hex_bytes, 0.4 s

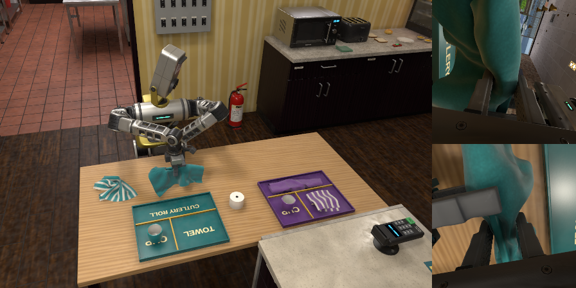R -153 1055 1233, -3 100 6, 30 7 -95, 30. L -112 1044 1250, 29 4 -96, 1 -100 -4, 27. Base. Camera 1178, 2 58 81, 100 -4 0

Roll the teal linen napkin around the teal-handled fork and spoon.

7CC7F271A7EB81681ABA67FE8067FE800800800CC0800800800
